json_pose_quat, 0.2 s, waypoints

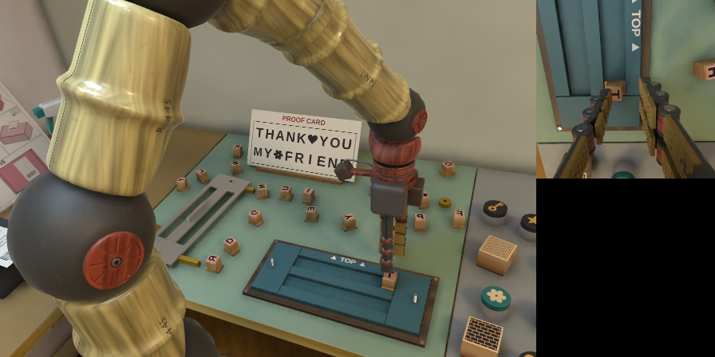R 353 -289 73, -1 0 -100, 95 -30 0, 33. Base. Camera -248 -199 675, 81 14 -57, 10 -99 -11
{"arm": {"position": [0.353, -0.289, 0.073], "rotation": [0.000, -0.807, -0.590, 0.004], "gripper": 0.033}, "base": [0.000, 0.000, 0.000]}

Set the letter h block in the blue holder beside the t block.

{"arm": {"position": [0.411, -0.299, 0.085], "rotation": [0.001, -0.788, -0.616, 0.005]}}
